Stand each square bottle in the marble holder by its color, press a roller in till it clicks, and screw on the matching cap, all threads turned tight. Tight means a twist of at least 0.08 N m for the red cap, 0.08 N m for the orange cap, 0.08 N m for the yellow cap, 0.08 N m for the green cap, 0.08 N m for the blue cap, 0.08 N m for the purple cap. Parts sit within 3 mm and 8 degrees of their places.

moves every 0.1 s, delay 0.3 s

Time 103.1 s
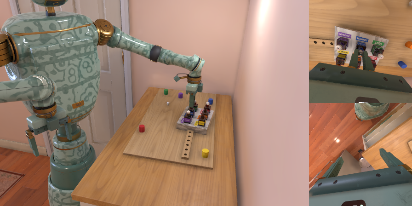C527 R415628416500600500566500575110e349565386 L549640519500600500537500593014e503589575

L499501500
hold
L500499500
L500493500
L499485502
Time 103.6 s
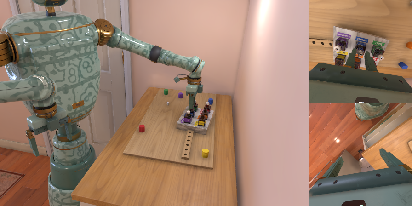C527 R415628417500600500566500575110e349565386 L549642519500600500536500593026e503590575

L493478512
L486476524500500500503
L477490538
L471508548e481480552
L469521551
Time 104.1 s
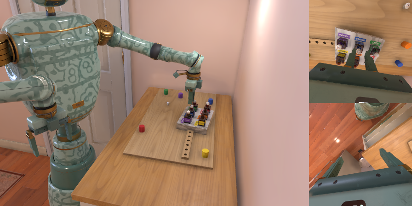C527 R415628416500600500566500575110e349565386 L547635522501600500537500593026e503587578

L470526550
L470527550
L471527549
L474525544
L479523535
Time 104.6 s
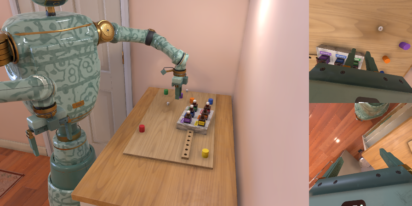C527 R415628417500600500566500575110e349565386 L532642546501600500536500593029e494572603

L487517521
L494511509
hold
L499501500
hold
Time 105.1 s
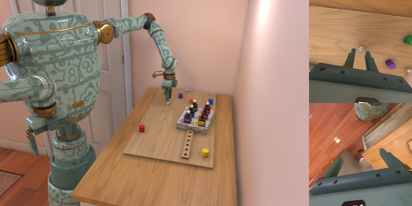C527 R415628417500600500566500575110e349565386 L522654564500600500537500593029e491551608

hold
L500508501
L501515501
L501515501
L500509501
L499504500
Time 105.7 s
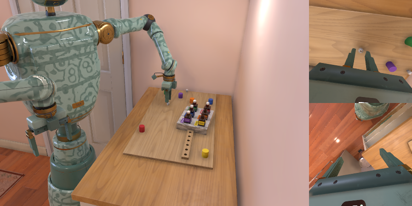C527 R415628417500600500566500575110e349565386 L522657564500600500537500593029e491553609

hold
hold
L500499500500500500471
hold
hold
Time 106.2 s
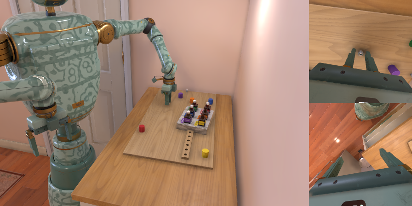C527 R415628417500600500566500575110e349565386 L522661564500600500537500593029e491557609

L500500500
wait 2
L505483495
L511466488
L519460476
L526462467
